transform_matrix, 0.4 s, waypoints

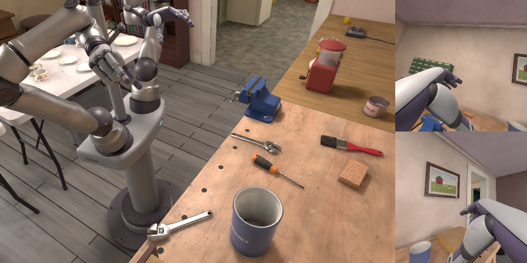R 282 -341 385, 77 -24 -59, 18 -81 56, 72, tips 17 -12 136, 28 115 137, 5 37 100, -11 34 96. L 241 71 370, 65 -66 -37, -73 -41 -55, 106, tips 17 12 136, 28 -115 137, 5 -116 138, -18 -116 134. Camera 621 -857 739, -23 72 -66, 96 29 0
right matrix: 0.613 0.180 0.769 0.282 0.540 -0.806 -0.243 -0.341 0.576 0.564 -0.592 0.385; gripper: 0.072; thumb: 0.017 -0.012 0.136; index: 0.028 0.115 0.137; middle: 0.005 0.037 0.100; ring: -0.011 0.034 0.096
left matrix: -0.213 -0.727 0.652 0.241 -0.632 -0.406 -0.660 0.071 0.745 -0.553 -0.373 0.370; gripper: 0.106; thumb: 0.017 0.012 0.136; index: 0.028 -0.115 0.137; middle: 0.005 -0.116 0.138; ring: -0.018 -0.116 0.134

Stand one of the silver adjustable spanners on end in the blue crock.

right matrix: 0.640 0.184 0.746 0.284 0.539 -0.800 -0.265 -0.343 0.548 0.572 -0.611 0.380; gripper: 0.058; thumb: 0.017 -0.001 0.137; index: 0.027 0.102 0.138; middle: 0.005 0.036 0.099; ring: -0.011 0.031 0.088
left matrix: -0.213 -0.727 0.652 0.241 -0.633 -0.406 -0.659 0.071 0.744 -0.554 -0.374 0.370
